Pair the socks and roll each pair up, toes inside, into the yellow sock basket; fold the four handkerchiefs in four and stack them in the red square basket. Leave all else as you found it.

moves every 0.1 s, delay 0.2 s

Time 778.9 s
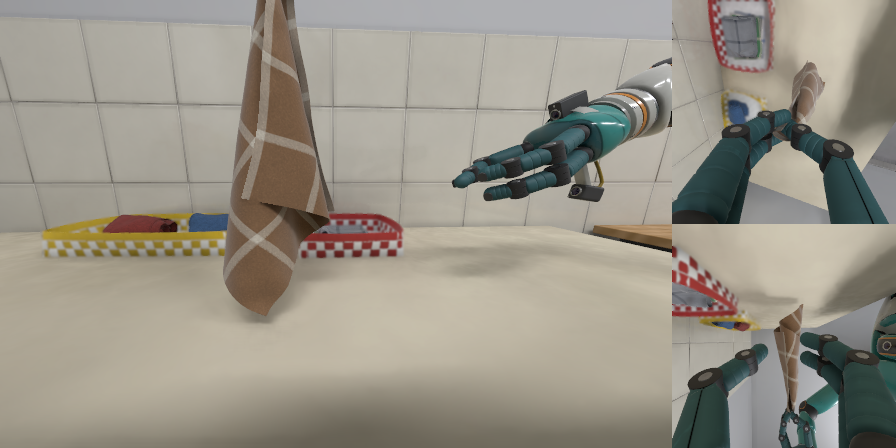C512 R541499317409541496506503400034t500474646i512525646m488525647e633467256 L485450313484595526510527404000t500505645i512499647m488497648e423416285 E497512

L499501500499491509500e519491496
L499501499499491510500e519487492
L499501499499491510500e520485489
L499501500499492509500e520486488
L499501500499492508500e519487488
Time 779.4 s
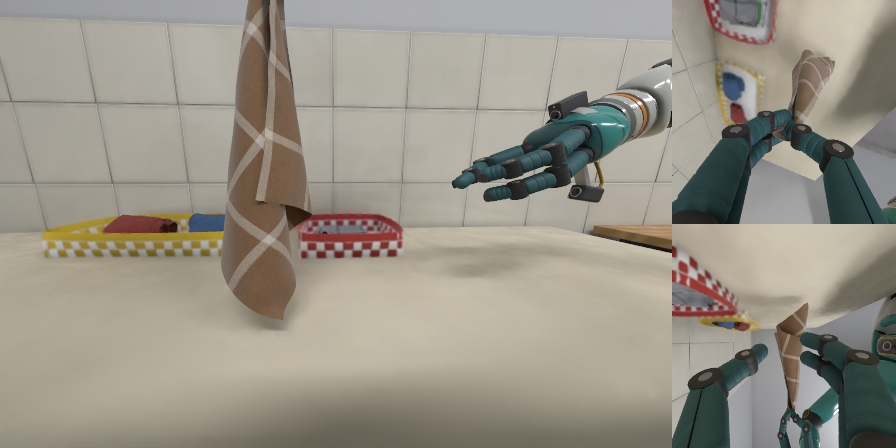C512 R541499317409541496506503400034t500474646i512525646m488525647e633468256 L484450312464591520521528406000t500505645i512499647m488497648e434411283 E497512

L499500500500493508500e520488488
L500500500500493508500e520490489
L500501500499494507500e520492490
L500501500499494506500e517494491
L499501500500496504500
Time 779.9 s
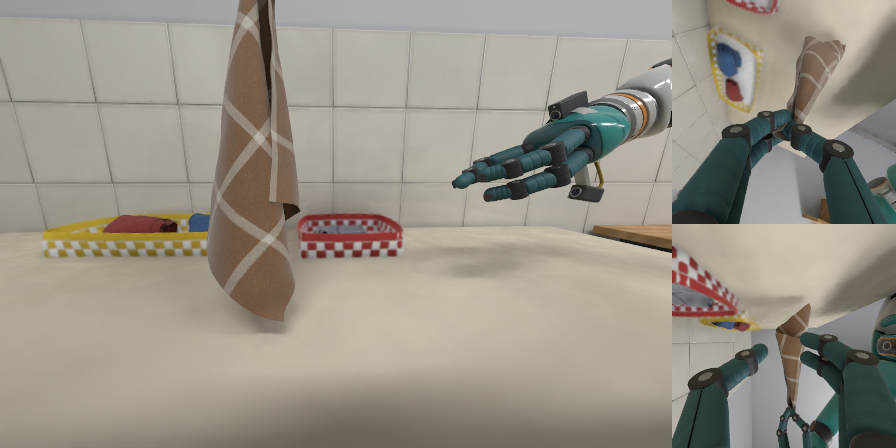C512 R541499317409541496506503400034t500474646i512525646m488525647e633468256 L483451312448585512529531409000t500505645i512499647m488497647e444404277 E497512

L499501500500498503500
Le504499498
hold
hold
hold
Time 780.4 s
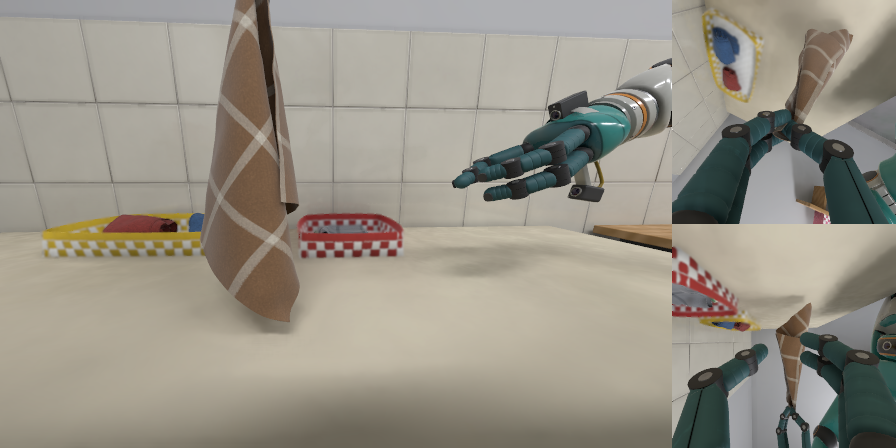C512 R541499317409541496506503400034t500474646i512525646m488525647e633468256 L483451312443581509532532411000t500505645i512499647m488497647e450403274 E497512

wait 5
L500500500500498497500
L500499500501497494500
L500499500501497492500
L500499500501497491500
L500499500501496490500
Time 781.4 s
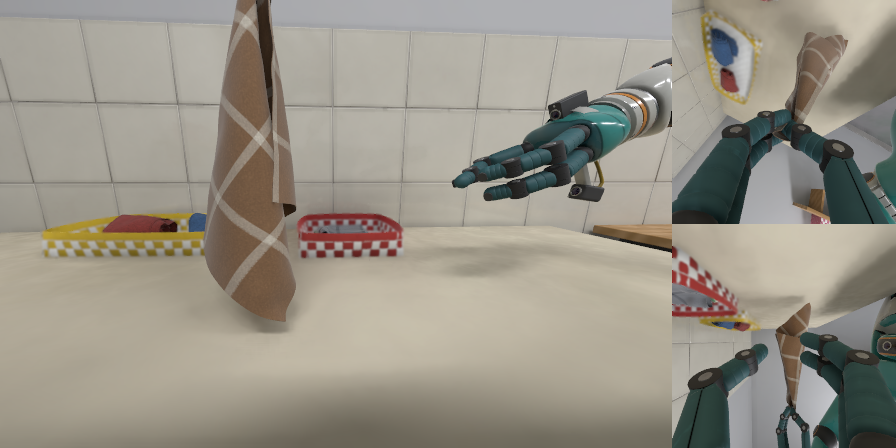C512 R541499317409541496506503400034t500474646i512525646m488525647e633467256 L483451312446584508535531412000t500505645i512499647m488497647e448402274 E497512

L500499500502496489500
L500500500502496489500
L500499500501495488500
L500499500501495487500e477503503
L500499500502495486500e474507506
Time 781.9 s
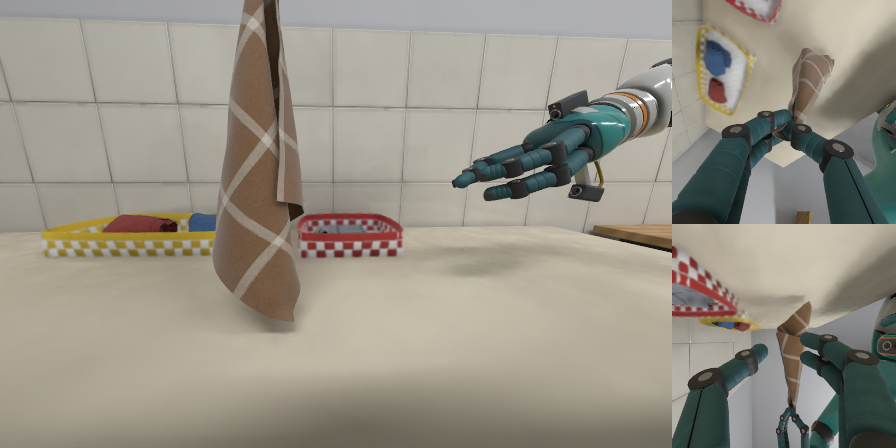C512 R541499317409541496506503400034t500474646i512525646m488525647e633467256 L483451312462592507546526415000t500505645i512499647m488497647e440402274 E497512

L500499500502495486500e473510507
L499500500501494486500e473512507
L500499500501494486500e473513506
L500499500502495485500e473514506
L500499499502495485500
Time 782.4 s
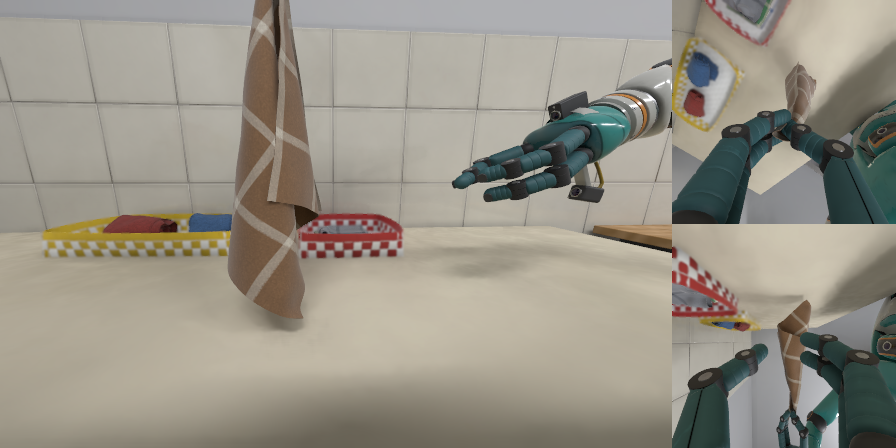C512 R541499317409541496506503400034t500474646i512525646m488525647e633468256 L484451312485599507560515421000t500505645i512499647m488497648e427406276 E497512

L499500499502494485500e473513501
L500500500502494485500e473516503
L500500500501494485500e474518503
L500500499501494485500e474518501
L499500500502494485500
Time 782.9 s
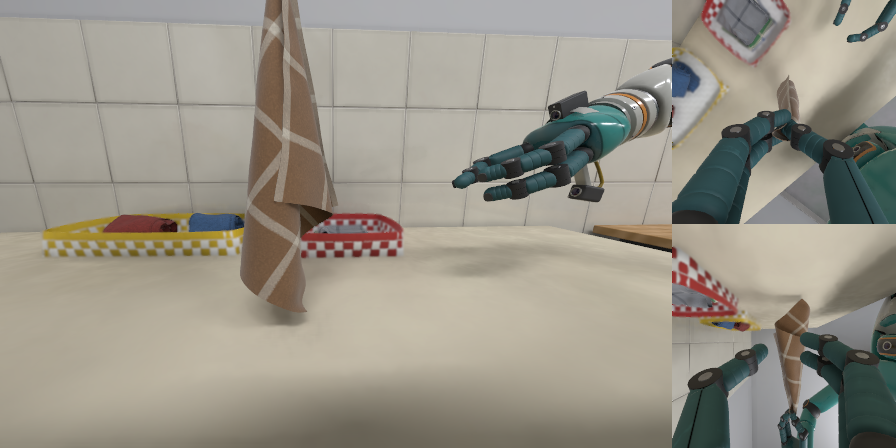C512 R541499317409541496506503400034t500474646i512525646m488525647e633467256 L485450312511599511570500428000t500505645i512499647m488497648e412413278 E497512

L500499500502495485500
L500500499502495485500
L500501499501495486500
L500500500501495487500
L500500500502495487500
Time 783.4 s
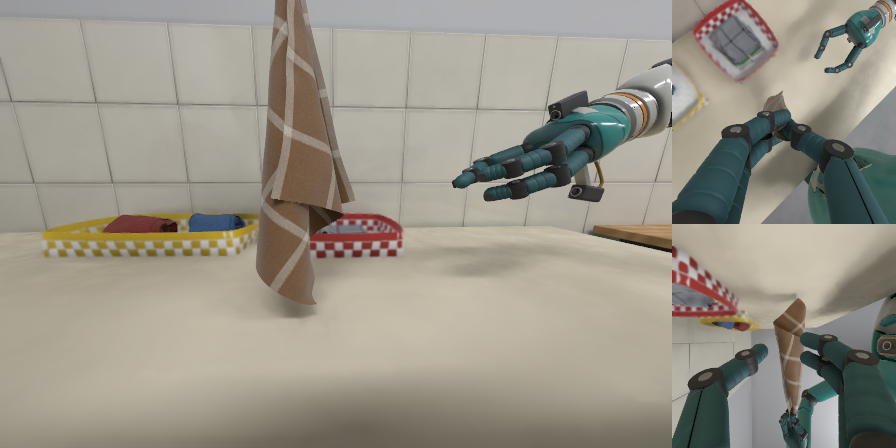C512 R541499317409541496506503400034t500474646i512525646m488525647e633468256 L485450312536592517574482436000t500504645i512499647m488497648e399421276 E497512

L500500499502495487500
L500500499501495488500
L500500500501496489500
L500501500501497490500
L500501500501497491500
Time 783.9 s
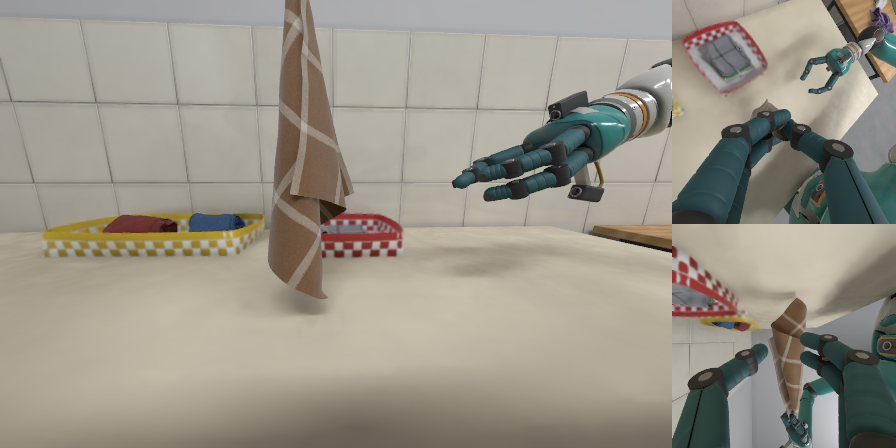C512 R541499317409541496506503400034t500474646i512525646m488525647e633468256 L486450312555580524574466442000t500504645i512499647m488497648e389426272 E497512

L500500500501497491500
L500500499501497492500
hold
hold
hold
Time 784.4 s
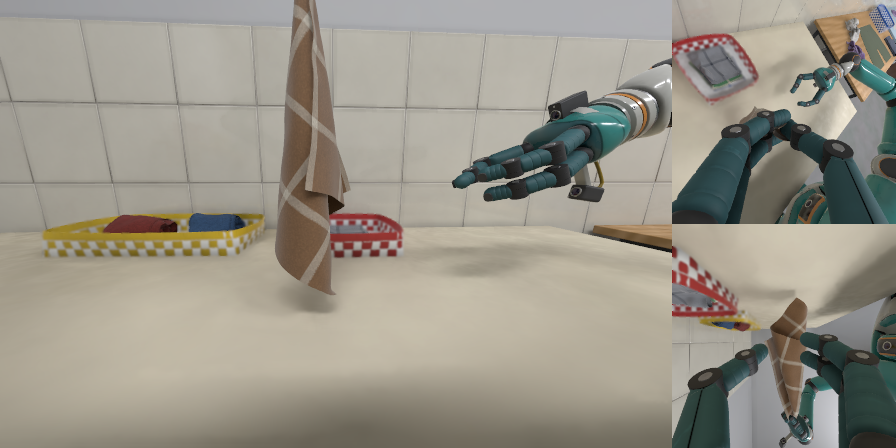C512 R541499317409541496506503400034t500474646i512525646m488525647e633468256 L486450312566570529571455445000t500504645i512499647m488497648e382431267 E497512

hold
hold
hold
hold
hold
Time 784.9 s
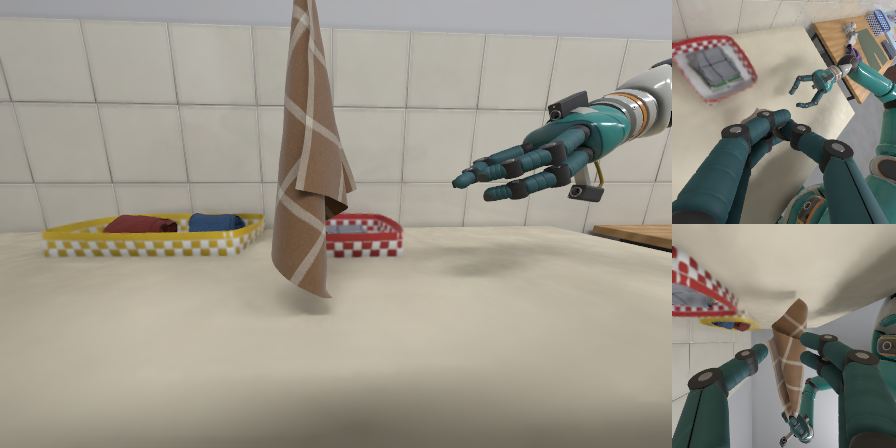C512 R541499317409541496506503400034t500474646i512525646m488525647e633468256 L486450312566569529571455446000t500504645i512499647m488497648e382431267 E497512

hold
R495500502500498501500m500499500
R489499504500497501500t500501500e496518511
R483499505500496501500t500504499i500497499m500496499e493524516
R481498506500495501500t500502500i500498500m500498500e490528519
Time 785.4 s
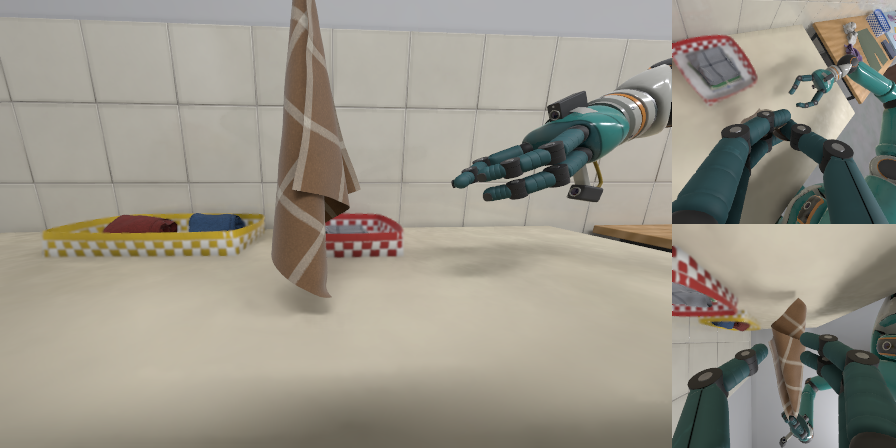C512 R540499317409541495507503400034t500474646i512525646m488525647e633469257 L486450312566569529571455446000t500504645i512499647m488497648e382431267 E497512

R479498507499495502500t500504499i500497499m500497499e487529521
R478499507499494502500t500500501i500499500m500499500e483528524
R477498508500494502500t500503500i500499500m500498500e480527525
R476498508500494502500t500500501i500499501m500499501e478526524
R476498507500494502500t500503499i500498500m500498500e476524523
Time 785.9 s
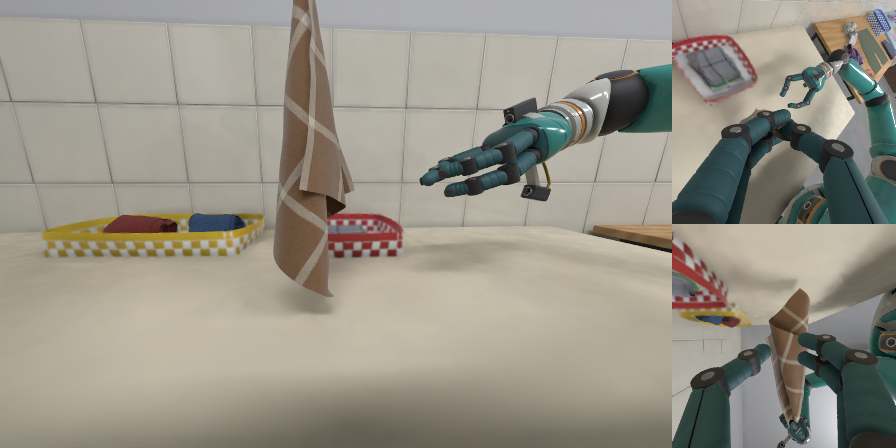C512 R530498320409538486516503401028t500477645i512523646m488522646e627483268 L486450312566569529571455446000t500504645i512499647m488497648e382431267 E497512

R477499507500494501500t500499500i500498500m500499500e475522522
R479499507500495501500t500500499i500499500e475520520
R480499506500496502500t500499500i500501500e476518517
R483498505500496502500t500504499i500498499m500497499e480512514
R486499504500496501500t500501500i500499500m500499500
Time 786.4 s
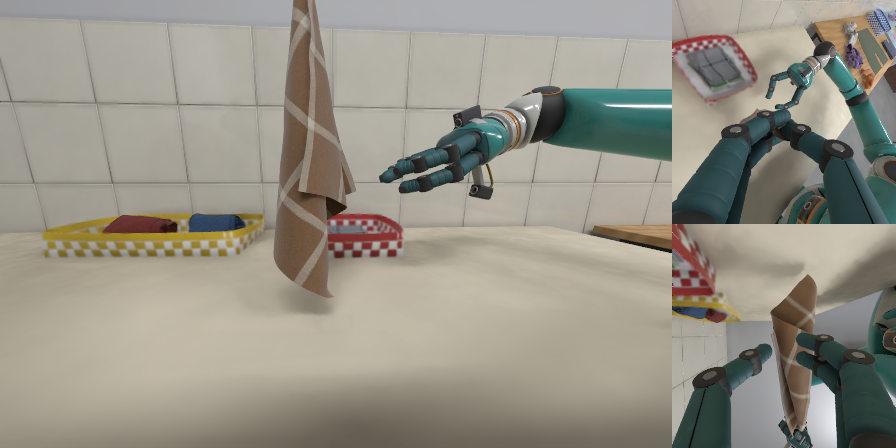C512 R518497324410536476527503404026t500478645i512521646m488521647e614496280 L486450312566569529571455446000t500504645i512499647m488497648e382431267 E497512

R492499503t500503499i500497499m500497499
Rt500499501i500500501m500501501
hold
hold
hold
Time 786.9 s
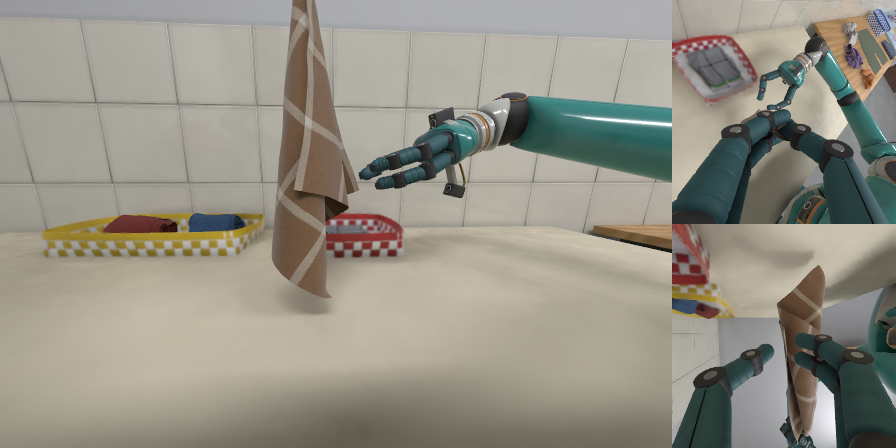C512 R512497326411534471532504405022t500480645i512520646m488519646e607499285 L486450312566569529571455446000t500504645i512499647m488497648e382431267 E497512

hold
R495501500t500501500i500499500m500499500
R490503499
R487503499
R487503499
R489503499
R490503498
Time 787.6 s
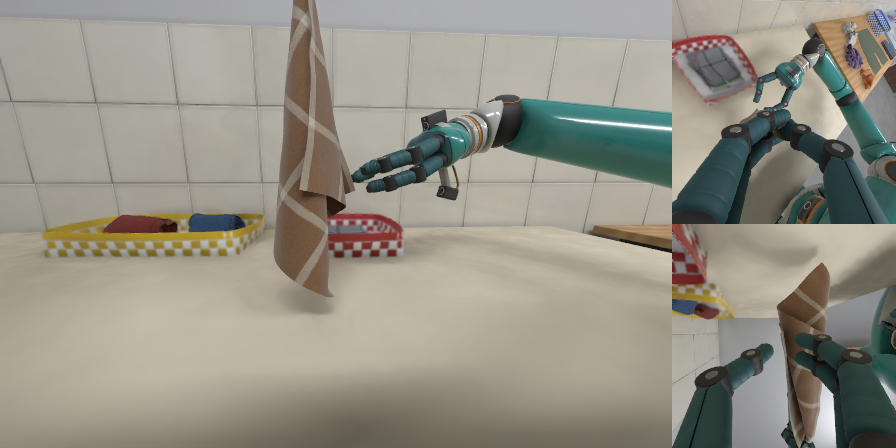C512 R509497326411534471532504405023t500480646i512520647m488519647e606500286 L486450312566569529571455446000t500504645i512499647m488497648e382431267 E497512

R491503497
R491503497
R492503498
R493503498
hold
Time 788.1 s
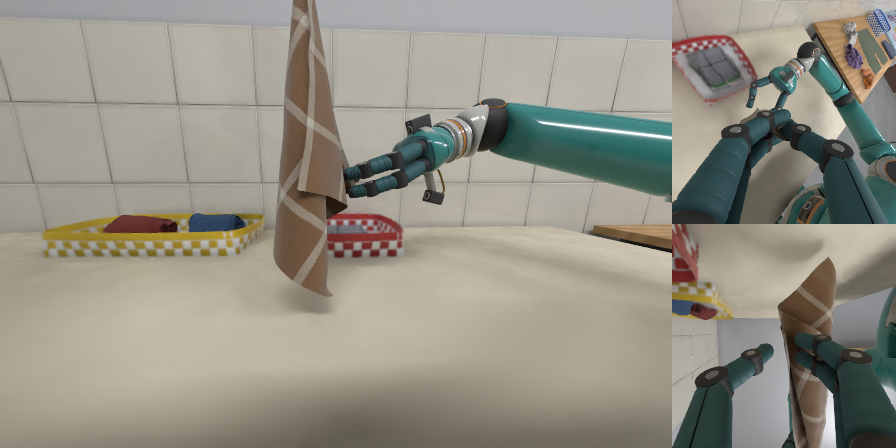C512 R503499325410534471532504405022t500480646i512519647m488519647e603502288 L486450312566569529571455446000t500504645i512499647m488497648e382431267 E497512

hold
R500500500
Rt500505500i500495500m500494500
hold
Rt500505500i500495500m500494500
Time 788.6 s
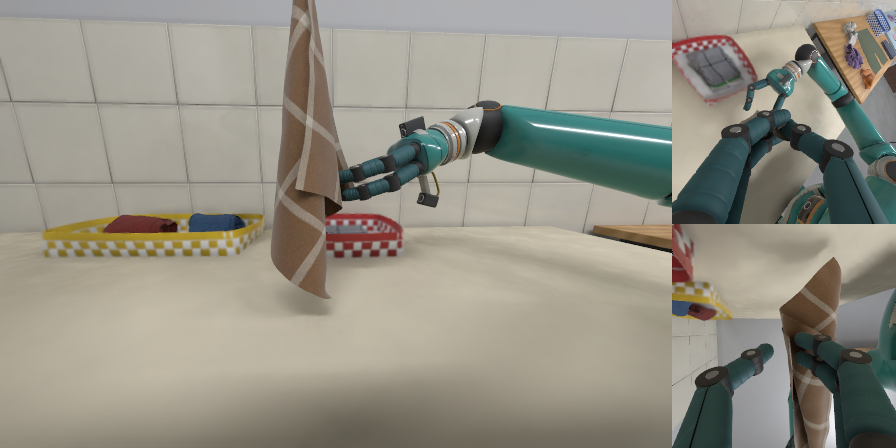C512 R501500324410534471532504405022t500480646i512519647m488519647e602502288 L486450312566569529571455446000t500504645i512499647m488497648e382431267 E497512

Rt500505500i500495500m500494500
Rt500505500i500495500m500494500
Rt500505500i500495500m500494500
Rt500505500i500495500m500494500
Rt500505500i500495500m500494500
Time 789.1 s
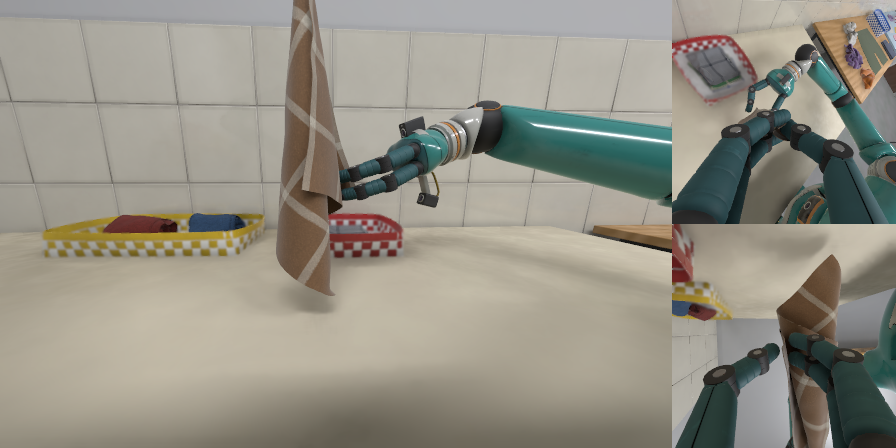C512 R501500324410534471532504405007t500488646i512513647m488511647e602502288 L486450312566569529571455446000t500504645i512499647m488497648e382431267 E497512

Rt500505500i500495500m500494500
Rt500505500i500494500m500494499
Rt500506500i500494500
Rt500502499i500496499m500496498
Rt500508496i500494497m500491496
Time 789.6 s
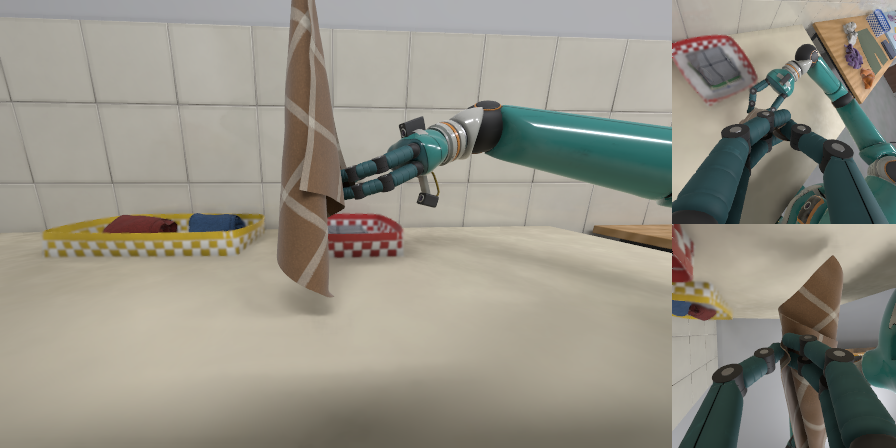C512 R501500324410534471532504405000t500493646i512506647m488505648e602502288 L486450312566569529571455446000t500504645i512499647m488497648e382431267 E497512

Rt500513493i500490495m500487494
Rt500517492i500488494m500485493
hold
hold
Rm500487494
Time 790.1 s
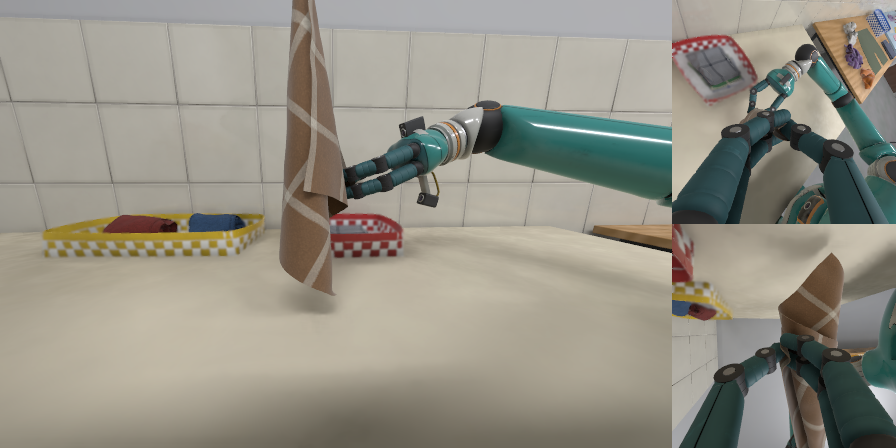C512 R501500324410534471532504405000t500494646i512504647m488503647e602502288 L486450312566569529571455446000t500504645i512499647m488497648e382431267 E497512

hold
hold
hold
hold
hold
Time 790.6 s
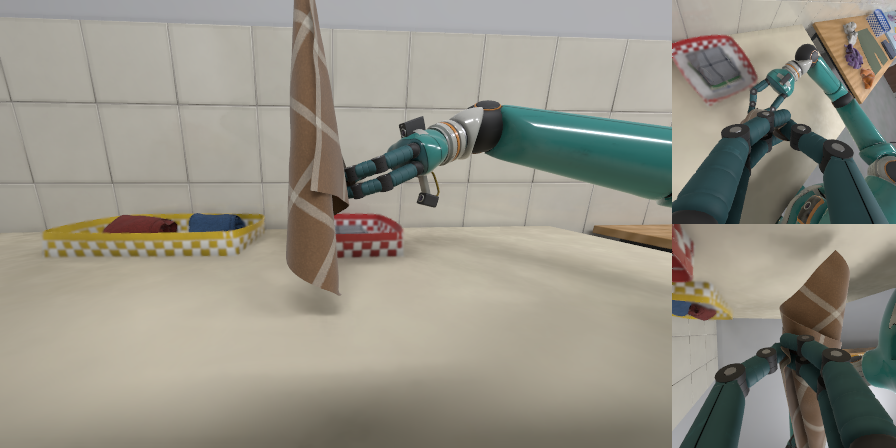C512 R501500324410534471532504405000t500495646i512504647m488503647e602502288 L486450312566569529571455446000t500504645i512499647m488497648e382431267 E497512

hold
hold
R503495499500501498500 L499499500498496500500
R507491498500502496500e509486500 L499498499497493500500
R509487498501502495500 L499497497495491500500
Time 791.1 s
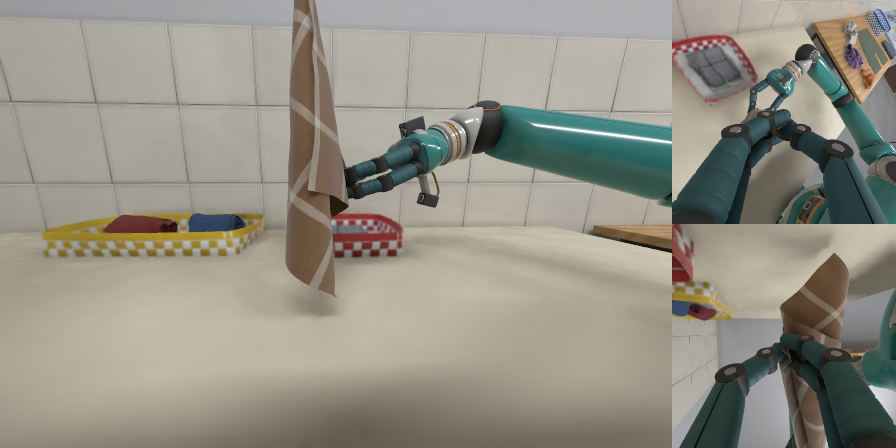C512 R501500324410534471532504405000t500495646i512504647m488503647e602502288 L486450312566569529571455446000t500504645i512499647m488497648e382431267 E497512

R510487498501502494500 L499498497494490501500
R510486497501502493500 L499498498494489501500
R510485497500502493500 L499498498494489501500
R511484496500502493500 L498498497493488500500
R511484496501503493500 L498498497493487500500e505489496
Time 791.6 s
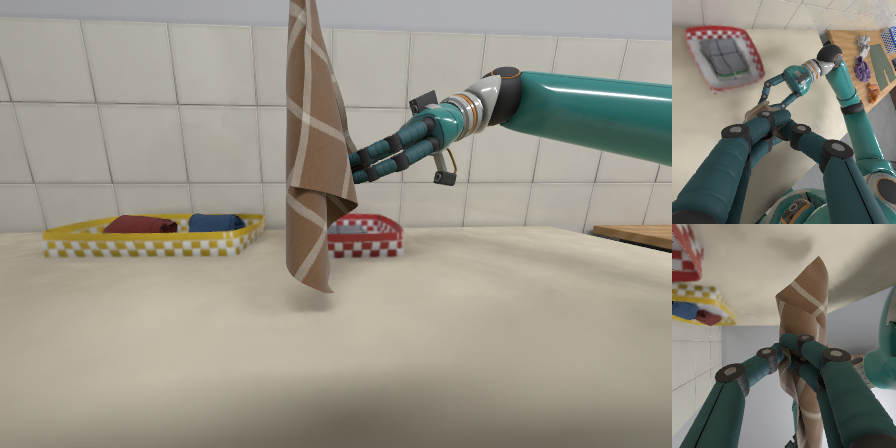C512 R506494323413543475529502404000t500495646i512504647m488503648e607494288 L485449311561572533579451462000t500504645i512499647m488497648e383428267 E497512

R511484496501503492500 L499498496492486501500
R512483495500503491500 L499499496492486501500e508493503
R512483495500503491500 L498500497492485501500e507498507
R511484495501503491500 L497501497491485501500
R511484494501503491500 L498501496491485501500
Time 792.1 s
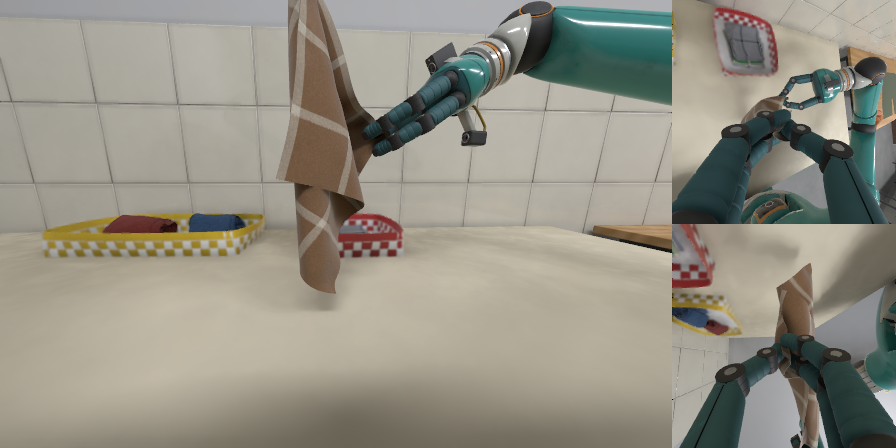C512 R512486320419555480524499403000t500495646i512504647m488503648e611484287 L484448309551578537585449489000t500504645i512499647m488497648e386423266 E497512

R511484493501503490500e505476498 L499501496491484501500e509494505
R511485493500503490500e503475499 L499502497491483501500e510497508
R510486493500503490500 L498502497491484501500
R507489494500503492500 L498502498492487501500
R505491495501502494500 L498502498494490500500e505499505
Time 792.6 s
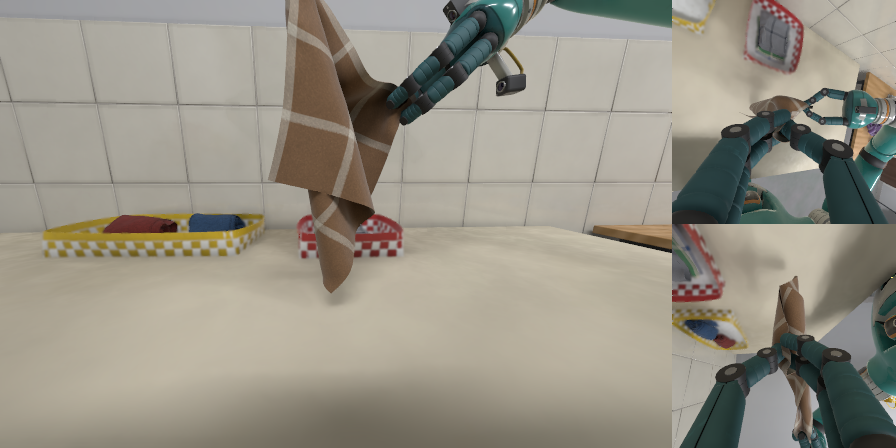C512 R518478317429569485517497402000t500496646i512504647m488503648e614471287 L483449307539584536584451523000t500504645i512499647m488497648e391421269 E497512

R505493496501501495500 L499503498495491500500e504503508
R505493497500502495500 L499503498495492500500
R504494496500502495500 L499503499495492501500
R504494496500502495500 L499502499495491501500
R504495496501502495500 L499502498495491500500
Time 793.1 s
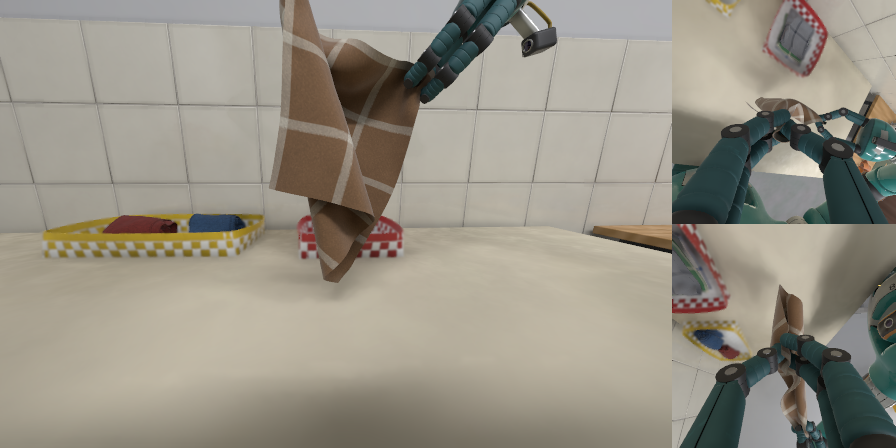C512 R522473315437577489512496401000t500496646i512504647m488503648e614465286 L482450306532589533578455544000t500504645i512499647m488497648e394421272 E497512

R504494495501502494500 L499503498495491500500
R505492493500502493500 L498505498493488501500
R506491492500503491500 L498506498492485501500
R506492492501503490500 L498507497491484501500e507501506
R505492491501503490500 L497508497491484501500e506505509
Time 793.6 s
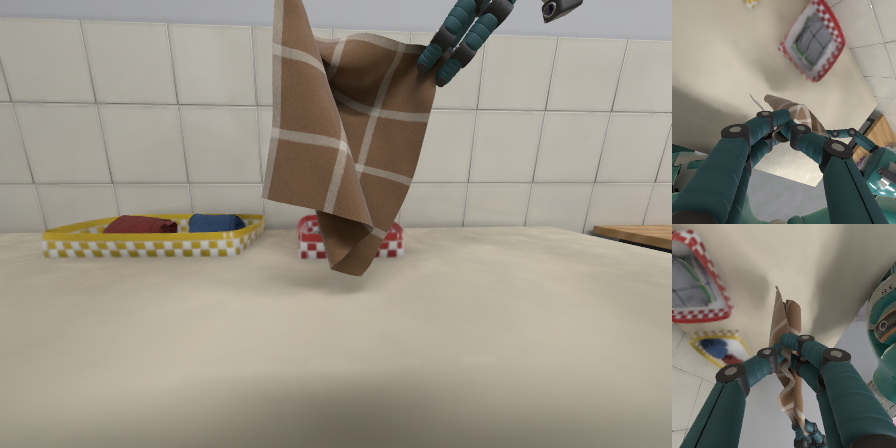C512 R524470312445583492508496400000t500496646i512504647m488503648e613460287 L481452305525592529568462562000t500504645i512498647m488497648e397419273 E497512

R504493490501503490500 L497509498491484500500
R504493490501503490500 L498509498491485500500
R503495491500503491500 L498510497491485501500
R503495491500503492500 L498510498492485501500
R502496491500503492500 L498510499492486501500
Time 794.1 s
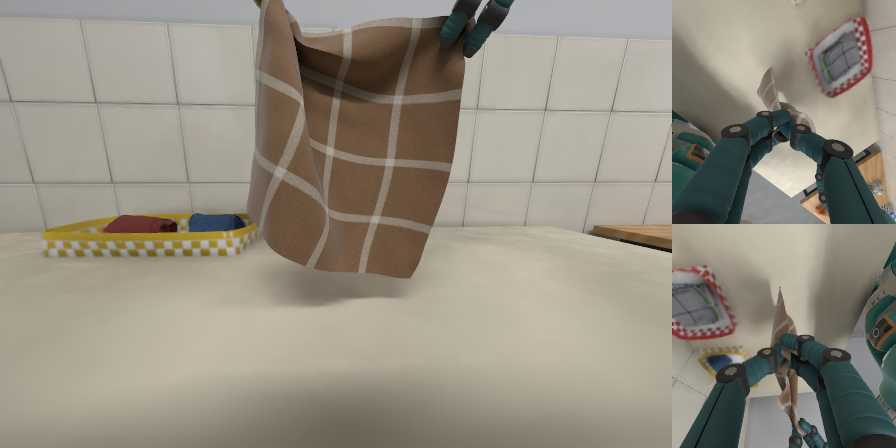C512 R528466307461592496501496400000t500496646i512504647m488503648e610453288 L480456304518597519547474585000t500504645i512498647m488497647e400420276 E497512

R502497491501503492500 L497509498492487500500
R501498492501503492500e494487501 L497509498493488500500
R501498492500503492500e495484499 L498509498493489501500
R501498493500502493500e495486499 L498510498494489501500
R501499493501502494500e496489499 L498509499494490500500
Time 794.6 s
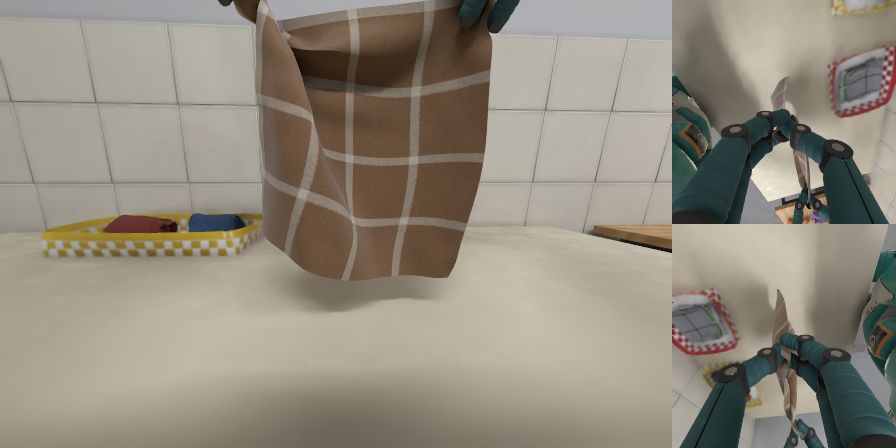C512 R529465302475597499495498400000t500496646i512504647m488503648e606447290 L478462302513599509524488596000t500504645i512498647m488498647e401420278 E497512

R500499493501502495500e496490499 L498508499495491500500
R500499494500501496500e497491499 L498507499496492500500
R501500497500501497500e498494499 L499505499497495501500
L500501500
L500500500500500500500
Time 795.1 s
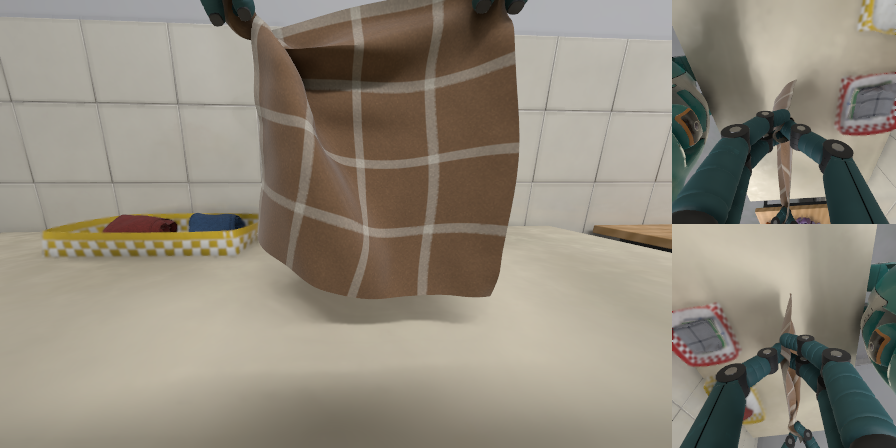C512 R530464299486599501491499400000t500496646i512504647m488503648e604441289 L477466301511599501507498600000t500504645i512498647m488498647e401421279 E497512

hold
hold
hold
R500500500
hold
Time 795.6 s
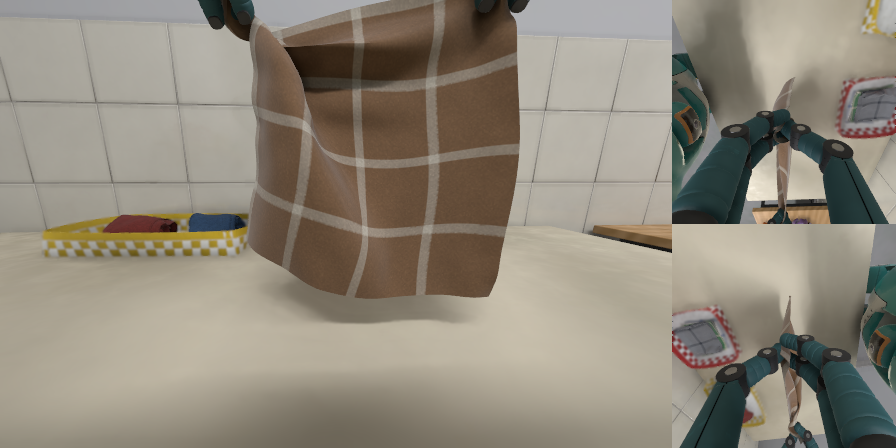C512 R530464299487599501491500400000t500496646i512504647m488503648e604440289 L477466301511599500505499600000t500504645i512498647m488498647e401422279 E497512

hold
hold
hold
hold
hold
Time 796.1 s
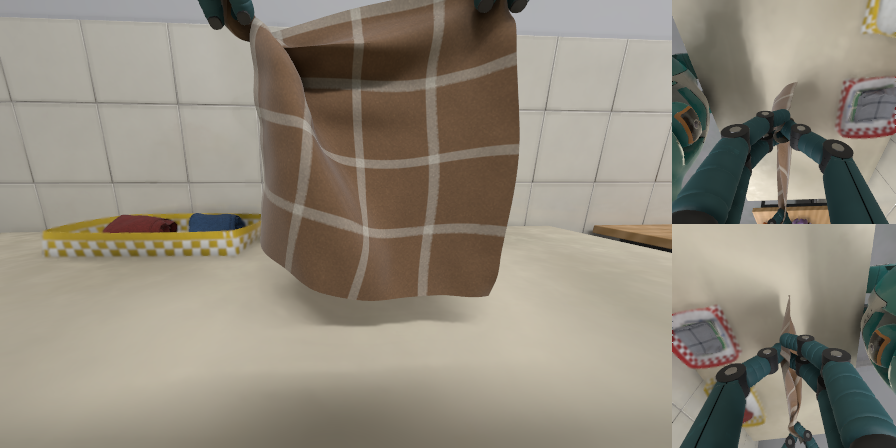C512 R530464299487599501491500400000t500496646i512504647m488503648e604440289 L477467301511599500505499600000t500504645i512498647m488498647e401422279 E497512

hold
hold
hold
hold
L500500500500503500500
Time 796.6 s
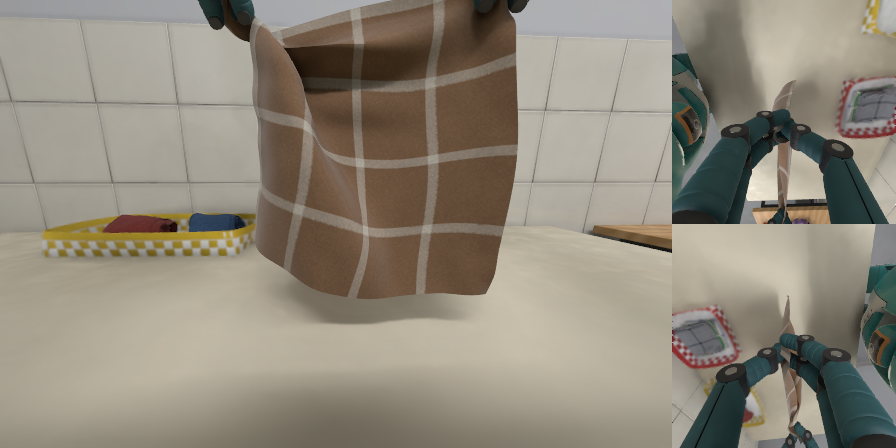C512 R530464299487599501491500400000t500496646i512504647m488503648e604440289 L477467301511599500505499600000t500504645i512498647m488498647e401422279 E497512

L500500500501507500500
L501500500501509500500
L501500500501509499500
L501500500502510499500
L500500500502511499500
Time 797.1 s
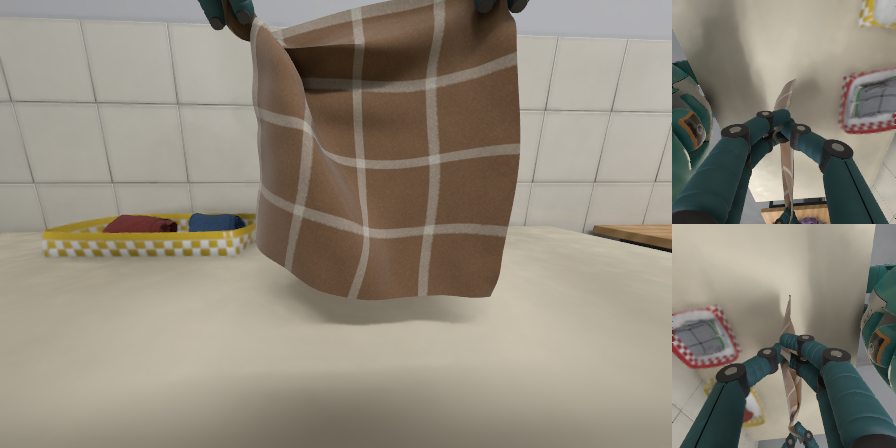C512 R530464299487599501491500400000t500496646i512504647m488503648e604440289 L477466301511599500514498599000t500504645i512498647m488498647e401422279 E497512

L501500500502511499500
L501500500502512498500
L501499500502513498500e497501499
L501499500502513498500
L502500500502514497500
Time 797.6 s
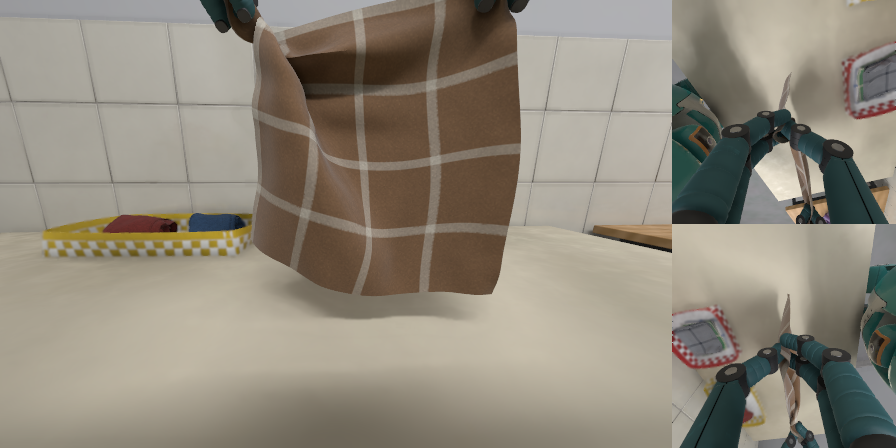C512 R530464299487599501491500400000t500496646i512504647m488503648e604440289 L478466301514599501533494594000t500504645i512499647m488498647e400424280 E497512

L501501500502514497500
L500500500503515497500
L501499500503515497500
L501500500503515496500
L501500500504516496500
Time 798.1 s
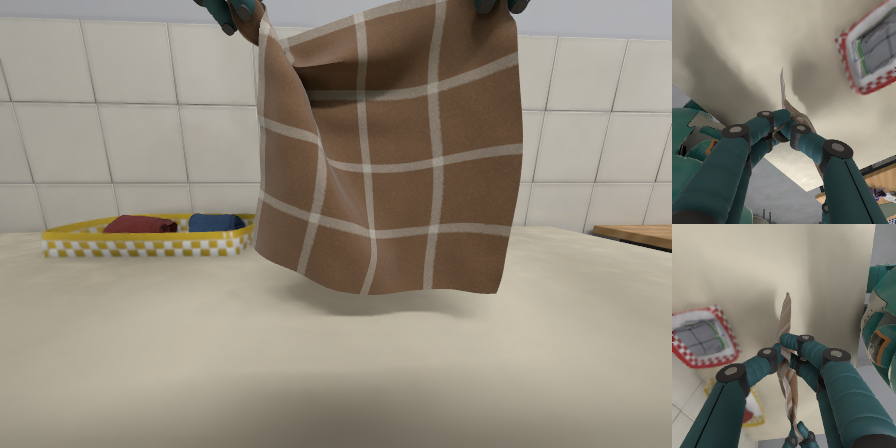C512 R530464299487599501491500400000t500496646i512504647m488503648e604440289 L479466301519598501556488582000t500504645i512499647m488497647e398426280 E497512

L501500500504516496500
L501499500504516496500
L500500500505516496500
L500500500505517495500e493505497
L500500500505517495500
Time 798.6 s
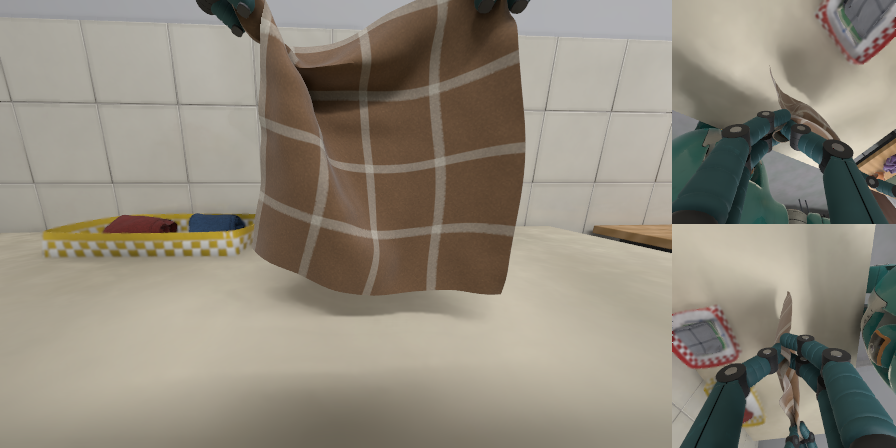C512 R530464299487599501491500400000t500496646i512504647m488503648e604440289 L479466301526596501576479561000t500504645i512499647m488497648e396430280 E497512

L500500500506517495500
L500500500506517494500
L501500500506517494500
L500500500505514495500
L500500500504510497500
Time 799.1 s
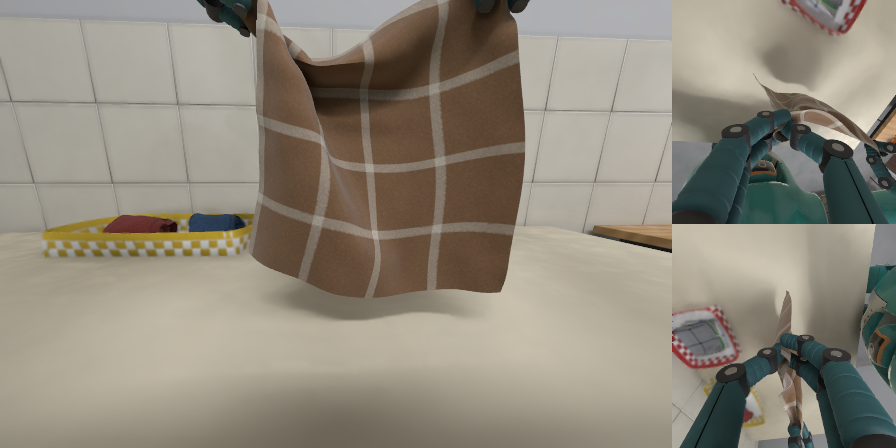C512 R530464299487599501491500400000t500496646i512504647m488503648e604440289 L479466301536593502588466532000t500504645i512499647m488497648e391434279 E497512

L500500500504508497500
L500500500504508497500
L499500500503509497500
L500500500504509497500
L500500500504508497500
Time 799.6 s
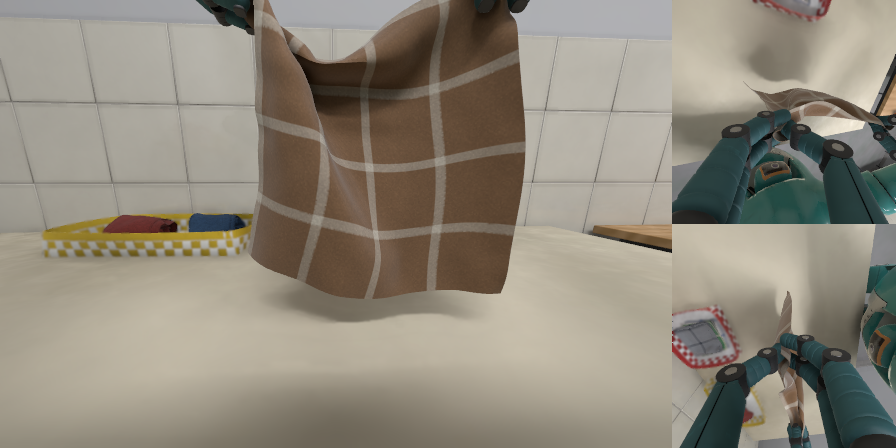C512 R530464299487599501491500400000t500496646i512504647m488503648e604440289 L480466301542591502590458511000t500504645i512499647m488497648e388437279 E497512

L500500500504508497500
L499499500504508496500
L499500500504508496500
L500500500504508497500e495502496
L500500500504509497500
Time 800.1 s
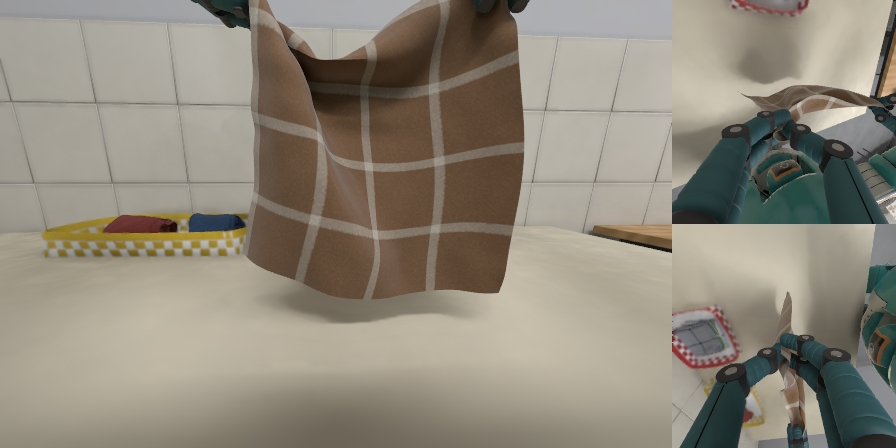C512 R530464299487599501491500400000t500496646i512504647m488503648e604440289 L480466301548588501588452493000t500504645i512499647m488496648e386440278 E497512

L500500500505508496500
L499500500505508496500
L499500500505508497500
L500500500505508497500
L500500500505508496500
